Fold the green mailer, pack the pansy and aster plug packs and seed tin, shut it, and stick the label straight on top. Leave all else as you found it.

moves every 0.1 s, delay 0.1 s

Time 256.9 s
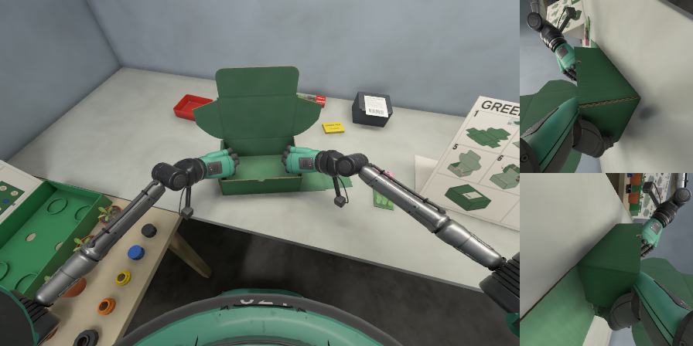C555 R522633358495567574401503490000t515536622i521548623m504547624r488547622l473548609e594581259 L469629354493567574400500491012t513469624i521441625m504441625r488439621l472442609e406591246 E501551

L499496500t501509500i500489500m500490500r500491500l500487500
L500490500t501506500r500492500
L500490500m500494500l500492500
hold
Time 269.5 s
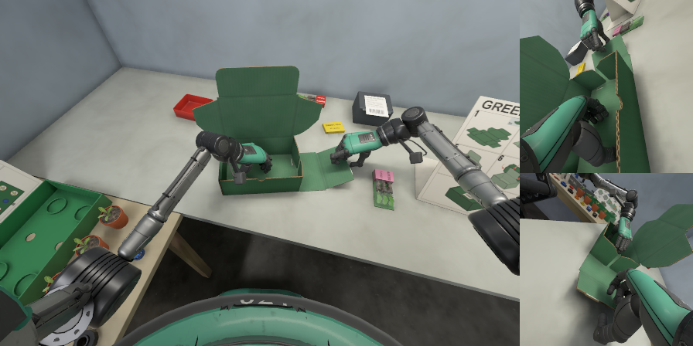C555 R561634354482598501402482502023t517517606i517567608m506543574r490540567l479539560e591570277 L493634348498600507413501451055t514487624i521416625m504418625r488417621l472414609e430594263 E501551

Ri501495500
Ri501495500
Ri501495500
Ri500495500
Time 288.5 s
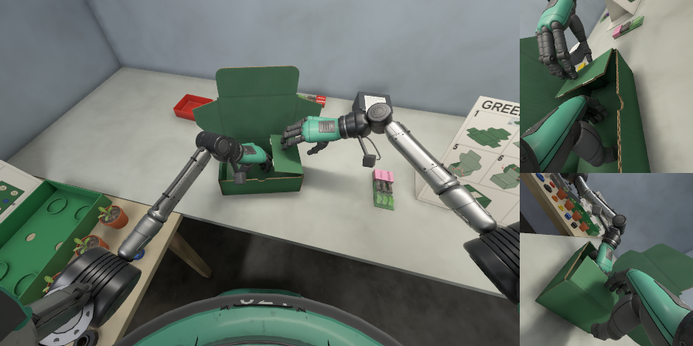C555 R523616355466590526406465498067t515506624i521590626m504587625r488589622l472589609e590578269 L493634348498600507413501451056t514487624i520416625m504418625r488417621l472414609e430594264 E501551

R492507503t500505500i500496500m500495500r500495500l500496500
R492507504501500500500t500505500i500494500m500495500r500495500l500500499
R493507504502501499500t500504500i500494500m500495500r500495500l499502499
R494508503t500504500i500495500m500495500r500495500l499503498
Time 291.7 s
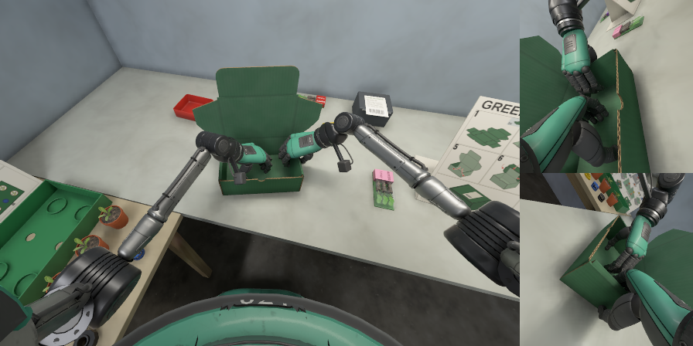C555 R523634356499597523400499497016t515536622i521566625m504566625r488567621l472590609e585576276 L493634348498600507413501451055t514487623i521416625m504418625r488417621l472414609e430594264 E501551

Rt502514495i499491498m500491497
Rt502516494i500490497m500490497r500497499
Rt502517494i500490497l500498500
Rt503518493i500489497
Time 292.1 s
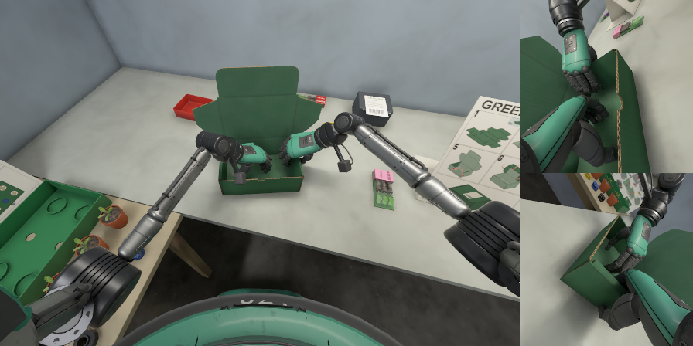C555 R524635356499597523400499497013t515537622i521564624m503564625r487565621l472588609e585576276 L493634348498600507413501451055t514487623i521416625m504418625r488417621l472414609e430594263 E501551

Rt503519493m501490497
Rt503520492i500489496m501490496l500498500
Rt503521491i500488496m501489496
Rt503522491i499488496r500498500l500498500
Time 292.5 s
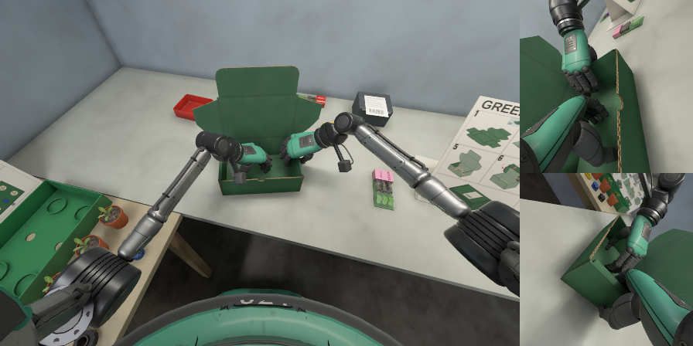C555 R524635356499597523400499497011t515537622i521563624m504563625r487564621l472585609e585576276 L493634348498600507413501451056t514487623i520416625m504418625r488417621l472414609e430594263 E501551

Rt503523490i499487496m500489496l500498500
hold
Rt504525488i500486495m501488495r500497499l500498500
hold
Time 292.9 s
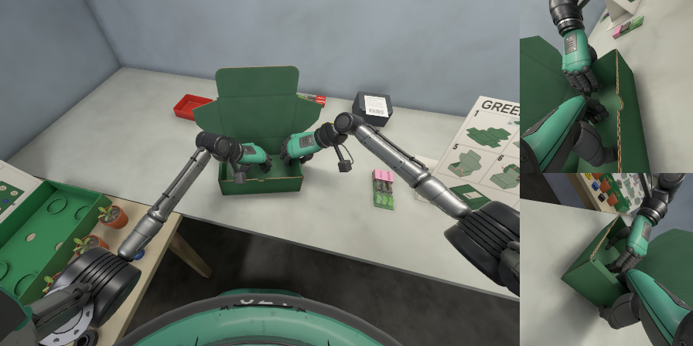C555 R524635356499597523400499497009t515538622i521562624m504562625r487563621l472583609e585576276 L493634348498600507413501451056t514488623i520416625m504418625r488417621l472414609e430594263 E501551

Rt504526488i499486495m501487495l500498500
hold
hold
Rl500498500
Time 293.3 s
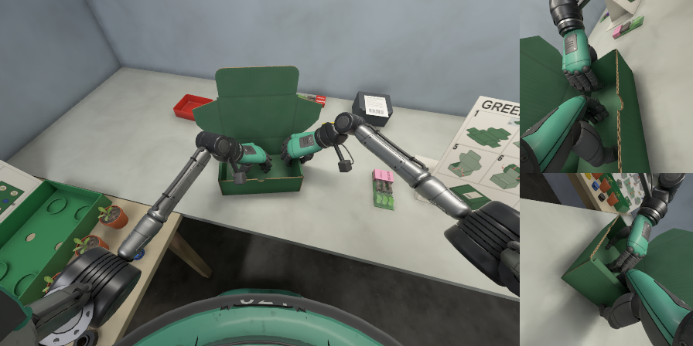C555 R524635356499597523400500497006t515539622i520560624m504561625r487562620l472581609e585576276 L493634348498600507413501451056t514488624i520416625m504418625r488417621l472414609e430594263 E501551

hold
hold
Rm500488494l500498500
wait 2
R497500501507500500500t504522490i500490496m501489494l501498500
R497499501514500500500t504517493i500492497m501491495r500499500
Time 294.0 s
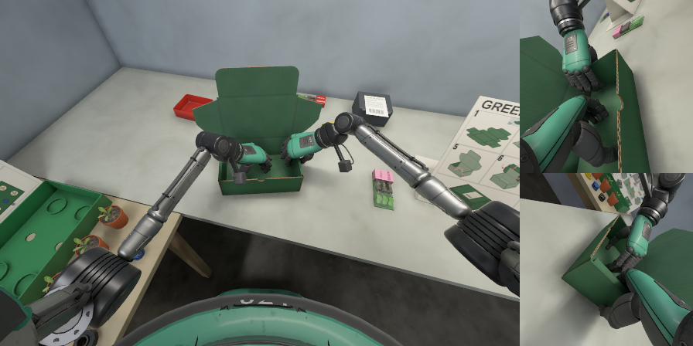C555 R524635356499597524400500497006t515539622i520560624m504561625r487562620l472578609e586576275 L493634348498600507413501451056t514488624i520416625m504418625r488417621l472414609e430594263 E501551

R497497500519499501500t503514495i500494498m501492496r500500501
R497496501519499501500t502511496i500496498l500499500
R498496501519499501500t501510497i500497499m500493497r500499500
R498496502519499501500t500510496i500498499m500494497
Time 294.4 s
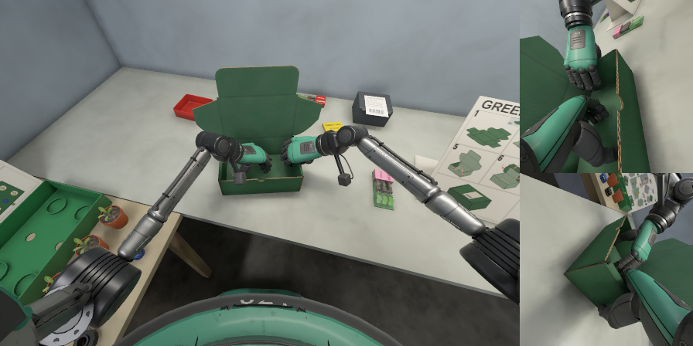C555 R524634357498589547400500496008t518537623i521560624m505560625r487562621l473576609e591579266 L493634348498600507413501451056t514488624i520416625m504418625r488417621l472414609e430594263 E501551

R498496502520499501500t499512496
R498496502520499501500t498512496i500498500m500495498l500499500
R498496502519499501500t497511496
R499498501516499501500
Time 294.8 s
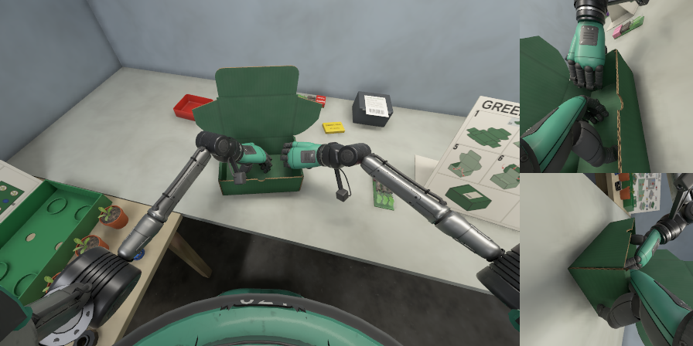C555 R523632358496573568400500495009t519536623i521560624m504559624r487561621l472575609e595581259 L493634348498600507413501451056t514488624i520416625m504418625r488417621l472414609e430594263 E501551

R499503501511499501500
R499507500i500499500l500499500
Rt496511496m500497499
R499509500
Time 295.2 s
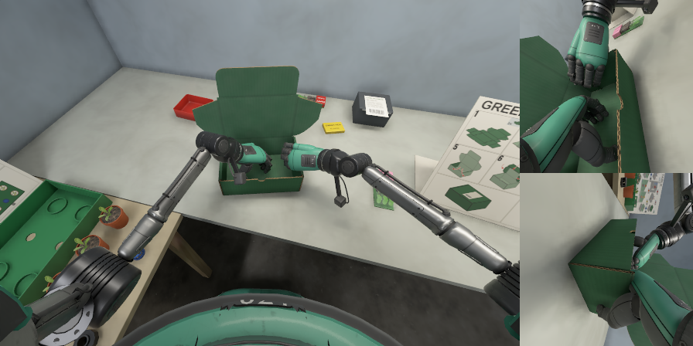C555 R523631359496566575400500495008t518536623i521560624m504558624r487561621l472575609e595581258 L493634349498600507413501451055t514487624i520415625m504418625r488417621l472414609e430594264 E501551

hold
R499508500503499500500l500499500
Rt496511496
hold
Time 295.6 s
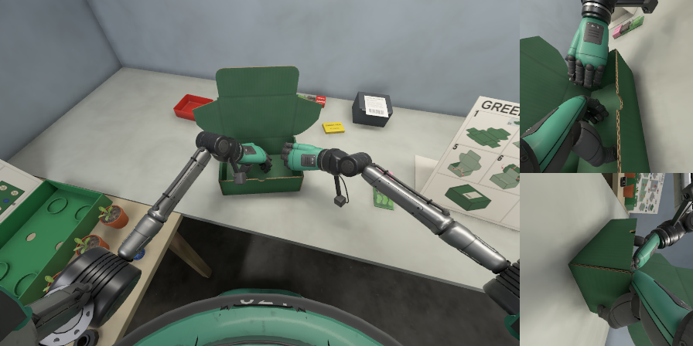C555 R524631359497566575400500496008t517536623i521560624m504558624r487561621l472574609e595582258 L493634349498600507413501451055t514487623i520415625m504418625r488417621l472414609e430594264 E501551

Rt497514495i500498499m500496499l501499500
Rt499525489i500492497m500493497r500498500l501498500
Rt500531485i500489495m500492496r501497499
R499509500t500531484m501491496
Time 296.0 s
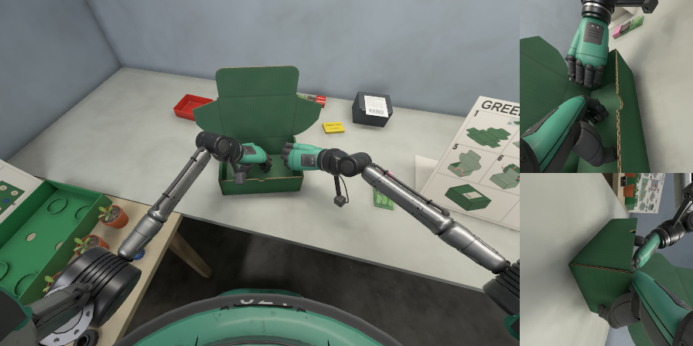C555 R524631359497566575400500496005t517537623i521557623m504557624r488559621l473572609e595582258 L493634349498600507413501451055t514487623i520415625m504418625r488417621l472414609e430594264 E501551

Ri499491497r500498500l500498500
R498510499
R498511499t500529485i499492497 L497514499499500501500
R498513499t503529485i499489495m500492497r500498499l500498500
R498514500r500497499
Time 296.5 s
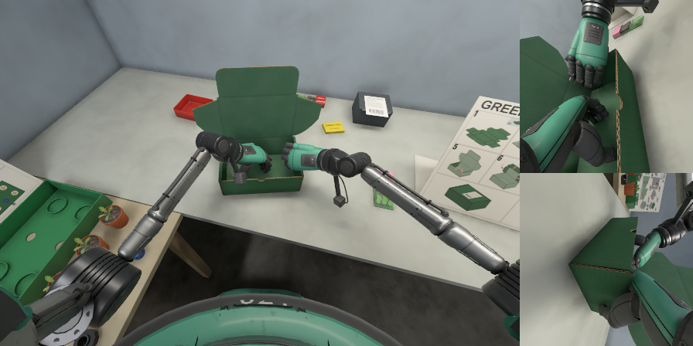C555 R524631359498566575400501497004t516538623i521557623m505557624r488558621l473570609e595582258 L493634349498600507413502451055t514487623i520415625m504418625r488417621l472414609e430594264 E501551

R498516500l500498500
R499517500r500498500l500498500 L497514499
hold
hold
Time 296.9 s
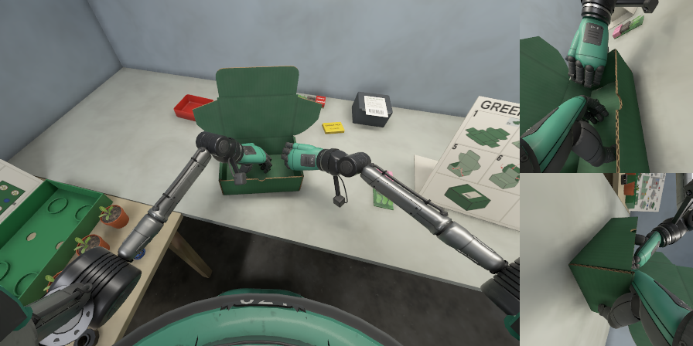C554 R524631359498566575400500497003t516538623i520556623m504557624r487558621l472568609e595582259 L493634349498600508413502451055t514486623i520415625m504418625r488417621l472414609e431594264 E501551

R499518500t503527487i500491496m500493497l500498500
R499519500t501519492i500495498m500495498
R499520500t501514495i500498499m500497499r500499500
R499521500t500511496i500499500m500498499l500499500
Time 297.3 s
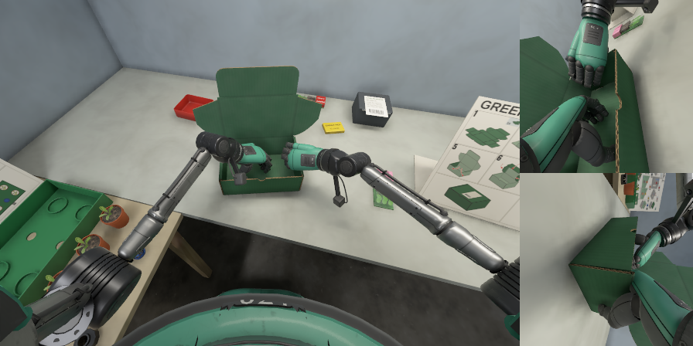C554 R524631359498567575400500497004t516537623i520556623m504557624r487558621l472566609e595582259 L493634349498600508413502451055t514486623i520414625m504418625r488417621l472414609e431594264 E501551

R499521500t500509498i500501501m500499500
Rt501507498i500501501
Rt501506498i500502500l500499500
Rt501506498i500502500
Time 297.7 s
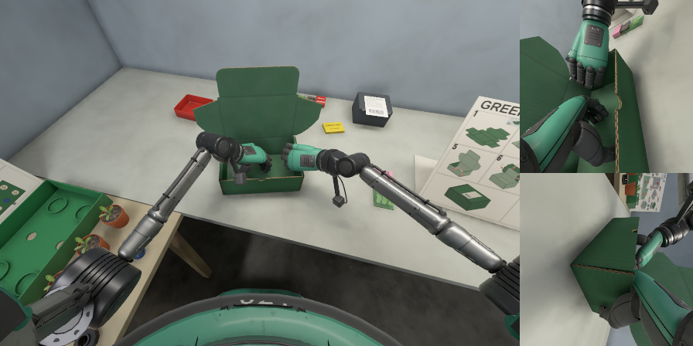C554 R524632359498567575400501497007t514535624i520558624m504557624r487557621l472565609e594582259 L493634349498600508413502451055t514486623i520414625m504418625r488417621l472414609e431594264 E501551

Rt501505499m500499500
Rt501503499m500501500
R500517500t500501500i500499500m500501500
R500516500t501500500r500501500l500501500
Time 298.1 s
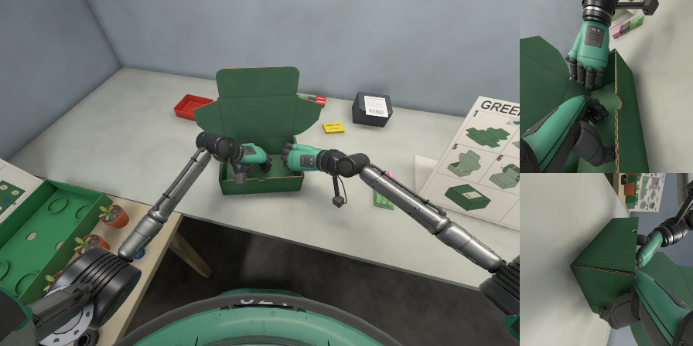C554 R523632359497567574400500497009t514534624i520559624m504557624r487557621l472564609e594582259 L493634349498600508413502451055t514486623i520414625m504418625r488417621l472414609e431594264 E501551

Rt500499500i500501500m500501500r500502500l500502500
R501513500t500499500i500503500m500502500r500503500l500503500
R501508500t500499499i500504500m500503500r500503500l500504500
R500502500t501494500i500508501m500510501r500510500l500507500
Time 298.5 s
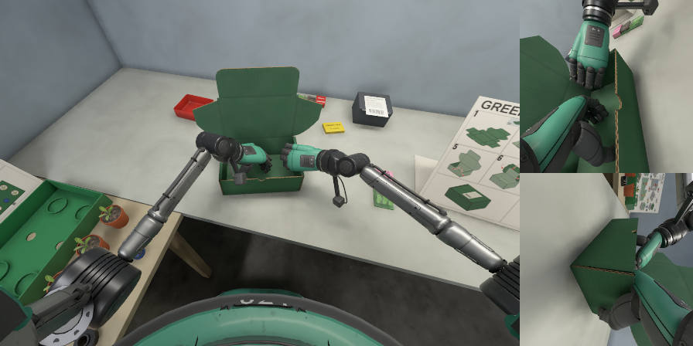C555 R523632359497567574400500496013t514532624i521561624m504559624r487560621l472568609e595582258 L493634349498600507413502451055t514486623i520415625m504418625r488417621l472414609e431594264 E501551

R500494500t501492500i500508501m500510501r500510501l500505500
R500489500
Rm500503500r500503500
R499498500
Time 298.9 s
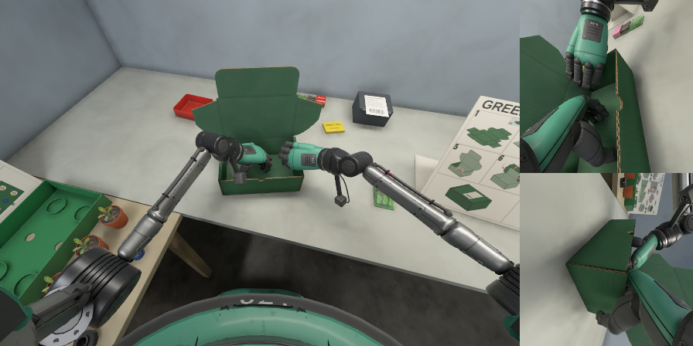C555 R523628358496564576400500494030t515524624i521569625m504569625r487569622l472572609e596581257 L493634348498600507413502451056t514488624i520416625m504418625r488417621l472414609e430594263 E501551

Rm500501500r500501500
hold
R499495501498500500500 L496509498
R498478500492502500500 L494492499
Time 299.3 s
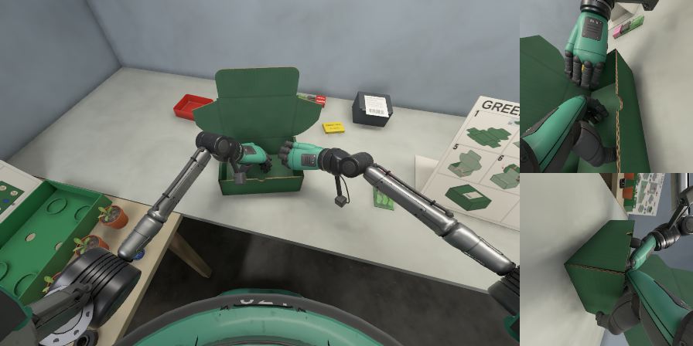C555 R523628358495565576400500494031t515524624i521569625m504570625r487570622l472572609e596581257 L493634348498600507413501451055t514487624i520415625m504418625r488417621l472414609e430594263 E501551

R498461500486504500500 L493476500500500500500
R503453498482508501500 L492465501m500499500e496498503
R512453496482511503500 L491467499
R523454496485513505500 L490470499
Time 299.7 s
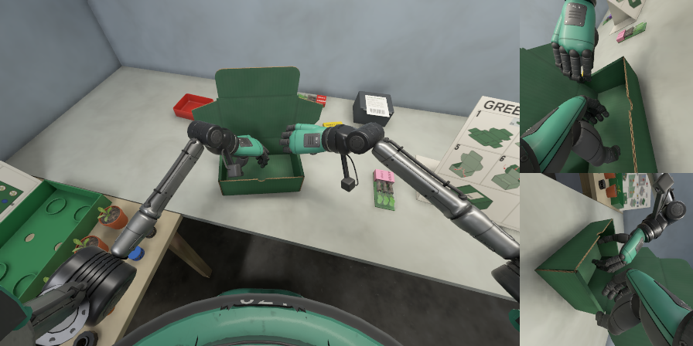C555 R525611356501580560400498505031t515524624i521569625m504570625r487570622l472572609e598576261 L490623347498600507413502451056t515488624i521417625m504417625r488417621l472414609e428594263 E501551

R532454497489515506500 L490471500499500501500
R535454497492516506500 L490473499
R536454497493517506500 L488474498
R536454497492517506500 L485476496500499499500
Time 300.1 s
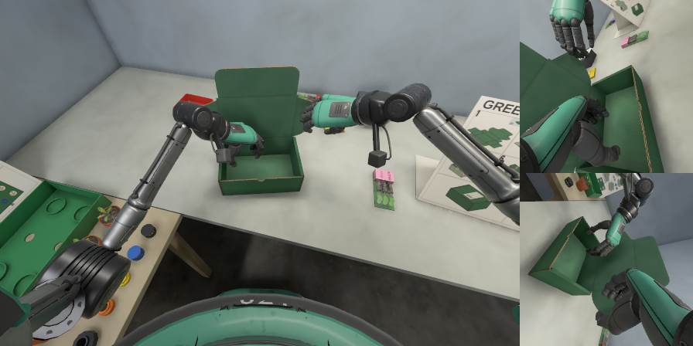C555 R539592355506587549404491528031t515524624i521569625m504570625r487570622l472572609e606569259 L485611347497600507413501451056t515488624i521417625m504417625r488417621l472414609e425592266 E501551

R536454498492516507500 L482478493499499498500
R536455498493516507500 L479482490499499498500
R536455498493517506500 L476486489499498497500
R536455498492517506500 L475488488499498497500
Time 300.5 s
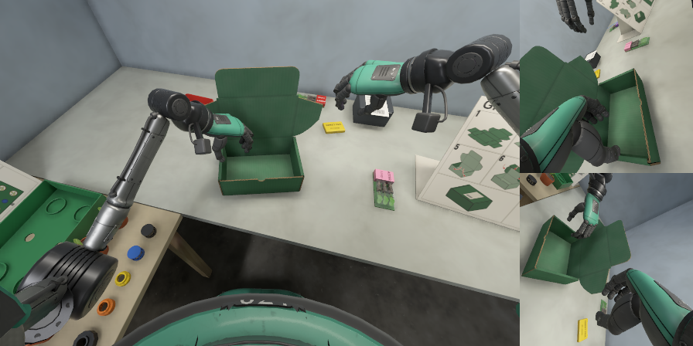C555 R554573354508592537415487550031t515524624i521569625m504570625r487570622l472572609e612561258 L477603343500600506414503449056t515488624i521417625m504417625r488417621l472414609e420591263 E501551

R537454498492517506500 L475489487499498497500
R537454497493516506500 L475489487499498497500
R537454497493516506500 L475489487499497497500e489502483
R537455498492517507500 L475489487499497497500
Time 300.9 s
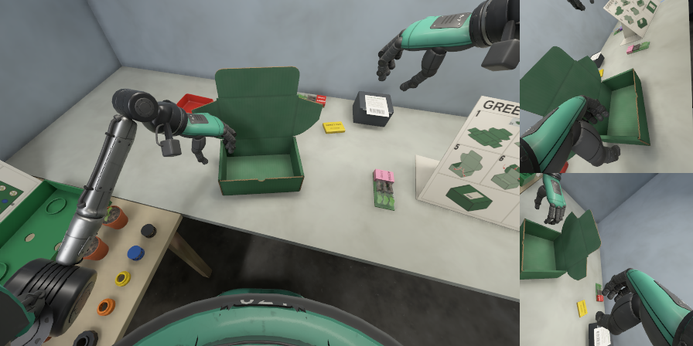C555 R569555352506596526430486570031t515524624i521569625m504570625r487570622l472572609e615553259 L466599338504600505416507446056t515488624i521417625m504417625r488417621l472414609e414592257 E501551

R534460498493515506500 L478490488500498497500
R520476499496509503500 L487495493
hold
L500500500499500500500
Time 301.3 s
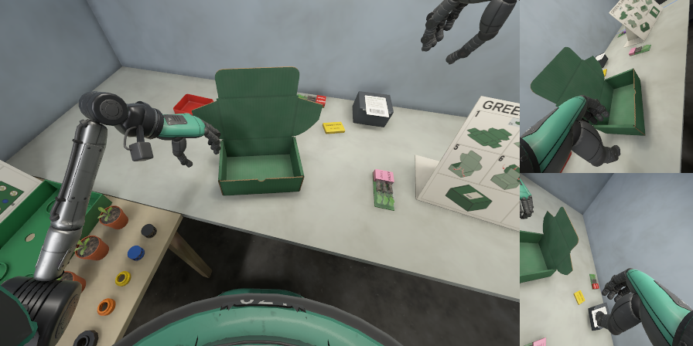C555 R578544352504598518442487580031t515524624i521569625m504570625r487570622l472572609e616548261 L461596335507600506417509445056t515489624i521417625m504417625r488417621l472414609e411592253 E501551

hold
hold
hold
R499499498
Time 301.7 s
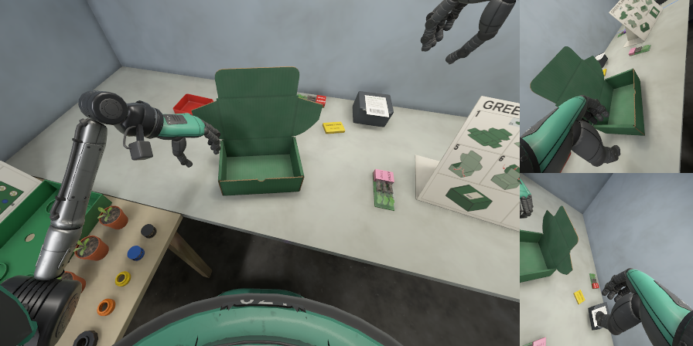C555 R578544352504598518441488580031t515524624i521569625m504570625r487570622l472572609e616548261 L461596335507600505417509444056t515489624i521417625m504417625r488417621l472414609e411592253 E501551

hold
hold
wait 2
B498496503
B495490507
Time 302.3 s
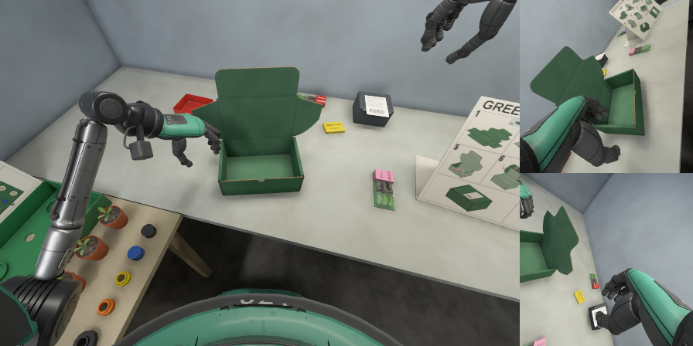C555 R578544351504598518441488580031t515524624i521569625m504570625r487570622l472572609e616548261 L461596335507600505417509444056t515489624i521417625m504417625r488417621l472414609e411592253 E501551

B492482511
B490476514
R504500498 B488470518
B486466522
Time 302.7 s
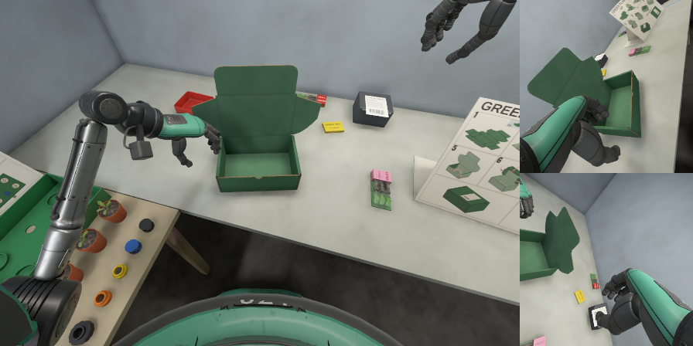C555 R578544351505598518441488580031t515524624i521569625m504570625r487570622l472572609e618548261 L461596335507600505417509444056t515489624i521417625m504417625r488417621l472414609e413592252 E501551

B484461525
B482457527
B481454529
B480452530
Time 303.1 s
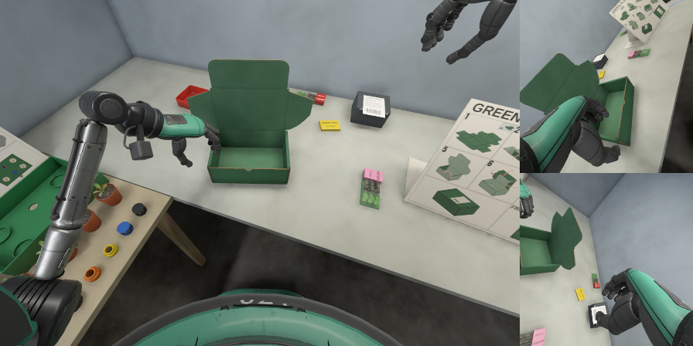C555 R578544351505598518441488580031t515524624i521569625m504570625r487570622l472572609e618548261 L461596335507600505417509444056t515489624i521417625m504417625r488417621l472414609e414592251 E501551

B480451530
B480451530
B481453530
B481455529
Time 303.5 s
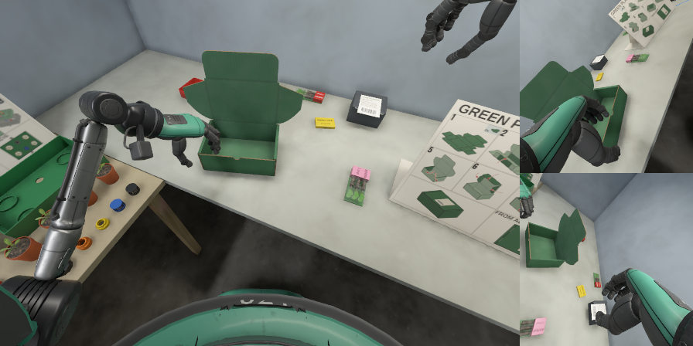C555 R578544351504598519441487580031t515524624i521569625m504570625r487570622l472572609e618548261 L461596335507600505417509444056t515489624i521417625m504417625r488417621l472414609e413592251 E501551

B482457527
B484461524
B486465522
B488471518
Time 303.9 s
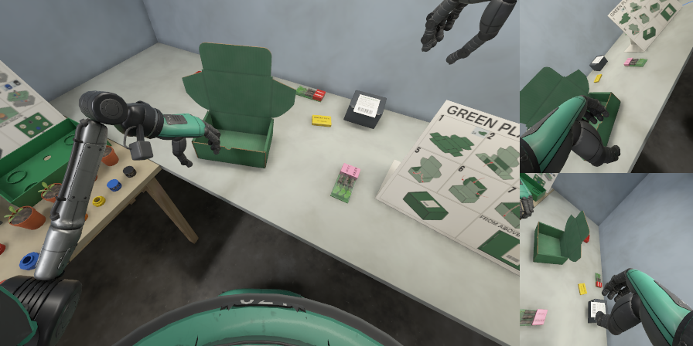C555 R578544351504598519441487580031t515524624i521569625m504570625r487570622l472572609e617548261 L460596335507600505417509444056t515489624i521417625m504417625r488417621l472414609e412592252 E501551

B490477515
B493484510
B495490507
B497495503
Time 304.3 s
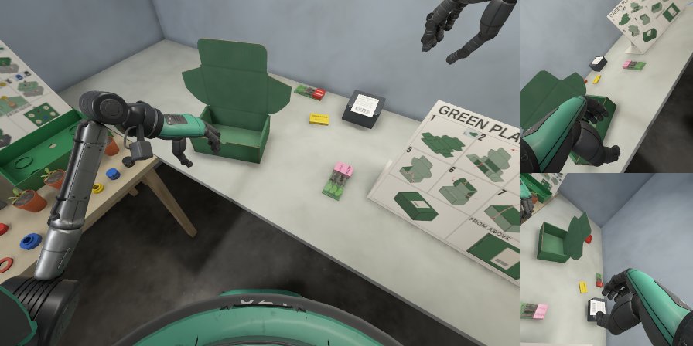C555 R578544351504598519441487580031t515524624i521569625m504570625r487570622l472572609e616548261 L460596335507600505417509444056t515489624i521417625m504417625r488417621l472414609e411592253 E501551

B497496503
B493492506
B488486511
B482480515
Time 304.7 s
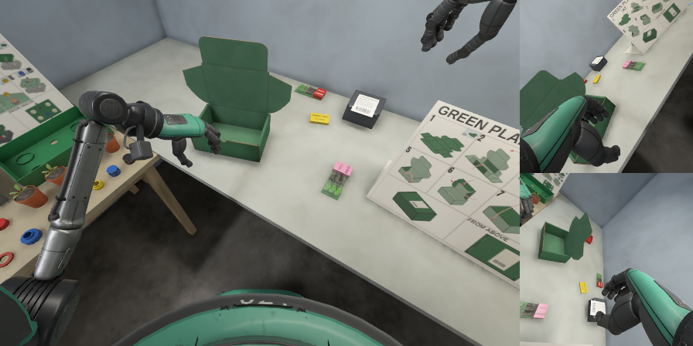C555 R578544351505598518441488580031t515524624i521569625m504570625r487570622l472572609e617548260 L461597334507600505417509444056t515489624i521417625m504417625r488417621l472414609e413592251 E501551

L503498497 B478475519
B475470523
B472467526
B470464528
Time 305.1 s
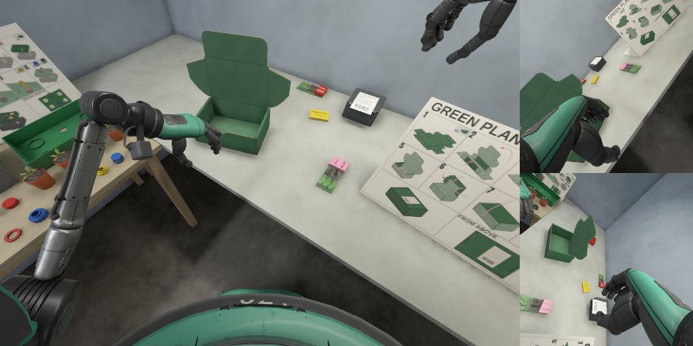C555 R578544351504598519441488580031t515524624i521569625m504570625r487570622l472572609e617548261 L461596335507600505417509444056t515489624i521417625m504417625r488417621l472414609e413592251 E501551

B468462530
B466460531
B465459532
B465459532
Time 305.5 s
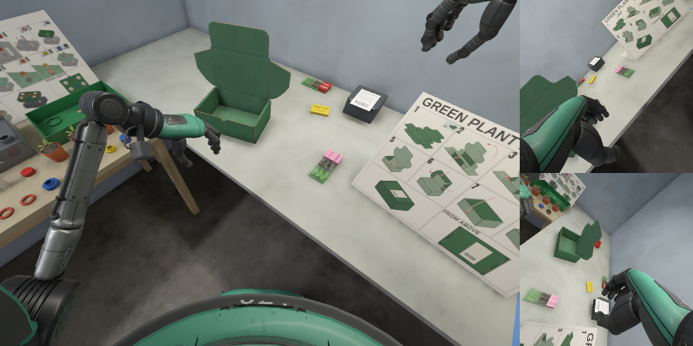C555 R578544351504598518441488580031t515524624i521569625m504570625r487570622l472572609e618548260 L461597335507600505417509444056t515489624i521417625m504417625r488417621l472414609e413592250 E501551

B467460531
B468463529
B470465527
B473468525
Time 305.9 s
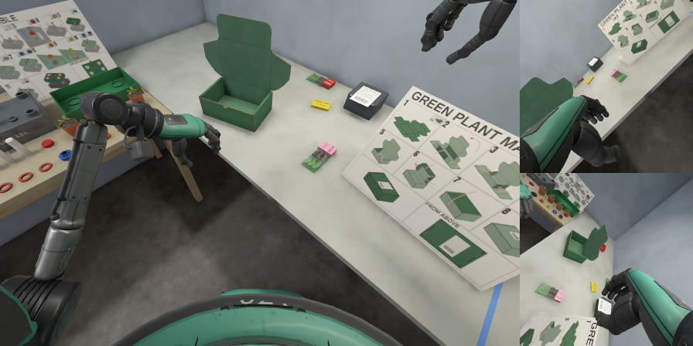C555 R578544351504598519441487580031t515524624i521569625m504570625r487570622l472572609e617548261 L460596335507600505417509444056t515489624i521417625m504417625r488417621l472414609e412592251 E501551

B476472522
B480477519
B484482515
B489487510
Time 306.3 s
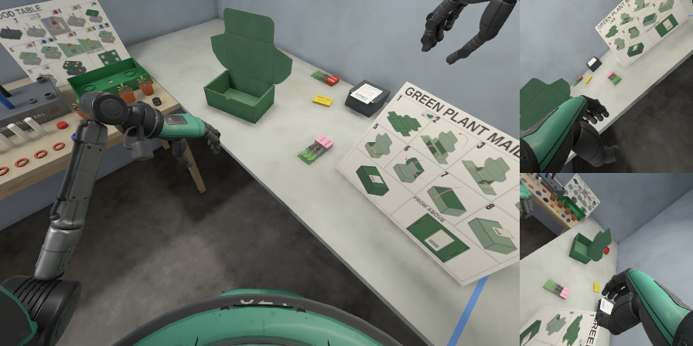C555 R578544351504598519441487580031t515524624i521569625m504570625r487570622l472572609e616548261 L460596335507600505417509444056t515489624i521417625m504417625r488417621l472414609e411592252 E501551

B494493505
B496496503
B494496505
B487492509
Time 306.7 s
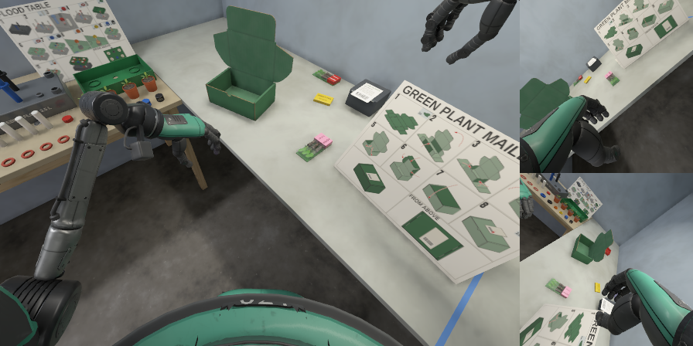C555 R578544351504598518441488580031t515524624i521569625m504570625r487570622l472572609e616548261 L461597335507600505417509444056t515489624i521417625m504417625r488417621l472414609e411592252 E501551

B479488514
B471483519
B464479524
B459475528
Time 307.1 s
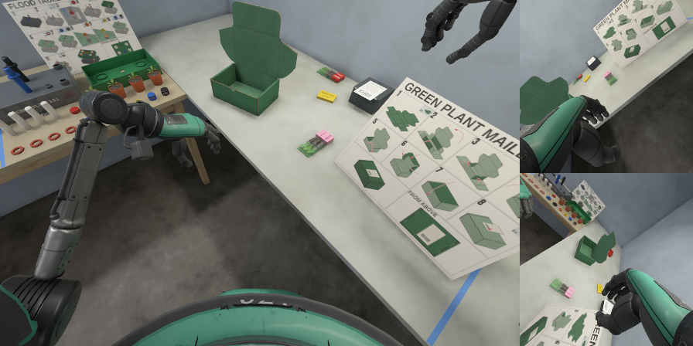C555 R578544351504598518441488580031t515524624i521569625m504570625r487570622l472572609e617548259 L461597335507600505417509444056t515489624i521417625m504417625r488417621l472414609e412592250 E501551

B455473531
B453471533
B451470534
B450469535
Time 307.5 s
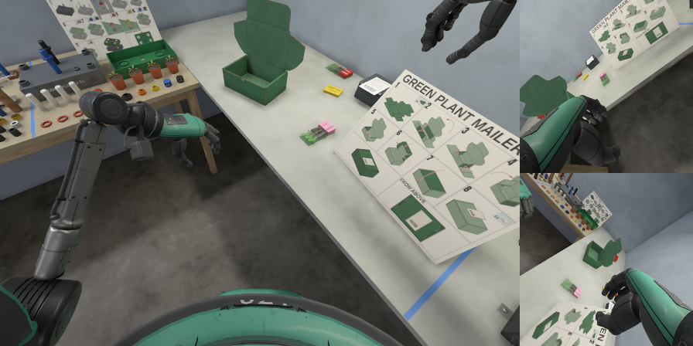C555 R578544351504598518441488580031t515524624i521569625m504570625r487570622l472572609e617548260 L461597335507600505417509444056t515489624i521417625m504417625r488417621l472414609e412592249 E501551

B450469535
B451470534
B454473531
B459475528
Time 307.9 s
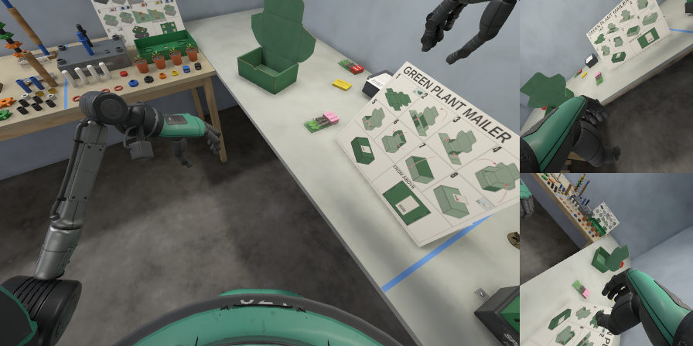C555 R578544351504598519441487580031t515524624i521569625m504570625r487570622l472572609e616548260 L461596335507600505417509444056t515489624i521417625m504417625r488417621l472414609e412592250 E501551

B464478525
B470482521
B477487516
B485491511
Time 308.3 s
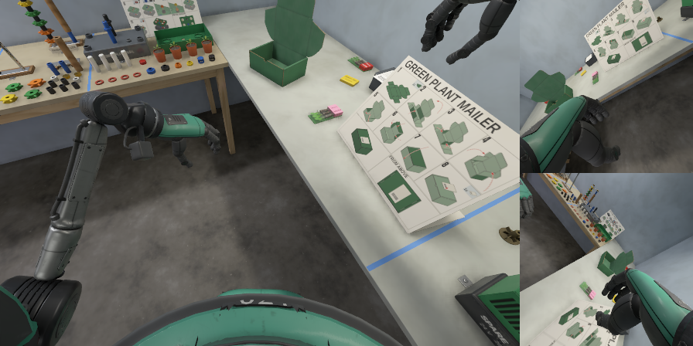C555 R578544351504598519441487580031t515524624i521569625m504570625r487570622l472572609e616548261 L460596335507600505417509444056t515489624i521417625m504417625r488417621l472414609e411592252 E501551

B492495505
hold
hold
hold
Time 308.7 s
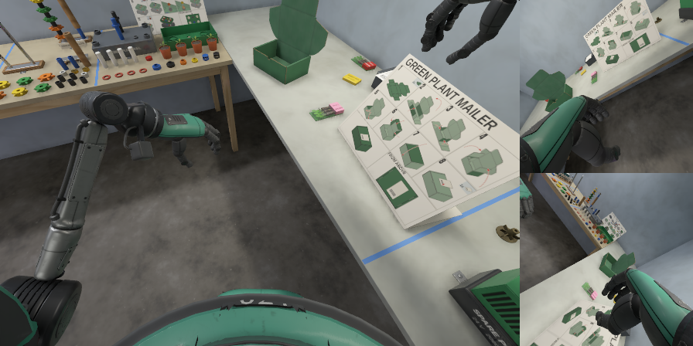C555 R578544351504598519441487580031t515524624i521569625m504570625r487570622l472572609e616548261 L461596335507600505417509444056t515489624i521417625m504417625r488417621l472414609e411592253 E501551

hold
hold
R500501499 L500501499
R500508501e499509502 L500507500e487500501
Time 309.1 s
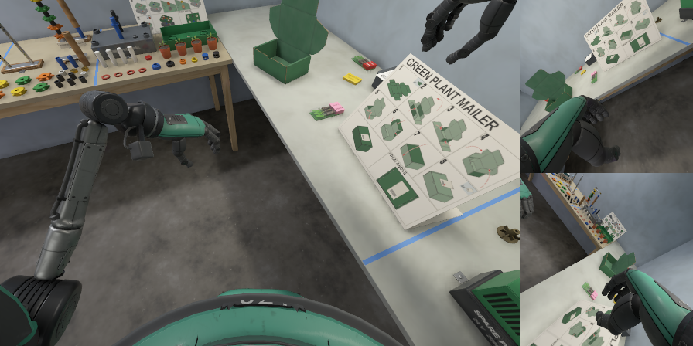C555 R578544351504598519441487580031t515524624i521569625m504570625r487570622l472572609e616548261 L461596335507600505417509444056t515489624i521417625m504417625r488417621l472414609e411592253 E501551

R500517502e499519503 L499517501e477504502
R499526501499500500500e500527504 L499525501499500500500e473509503
R500527501e501528502 L500527501e476511503
R500525500e502526502 L500525500e478510502
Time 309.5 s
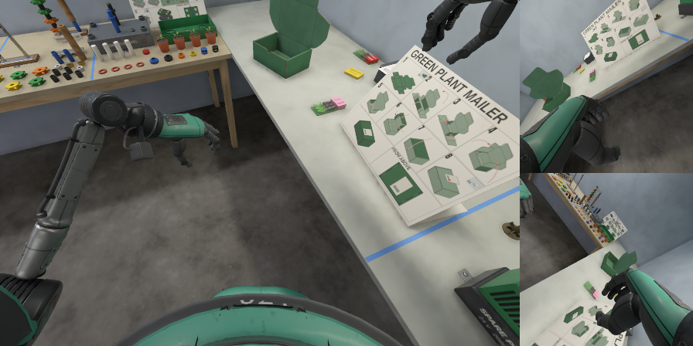C556 R578545350504598518441488580031t515524624i521569625m504570625r487570622l472572609e616550259 L461598333507600504417508444056t515489624i521417625m504417625r488417621l472414609e402588252 E501551

R500520499e502524503 L500520499e479509503
R500512498e501520505 L500512499e480506506
R500503498e501511504 L500503500501500500500e484499505
R500497499501500500500 Le492496502
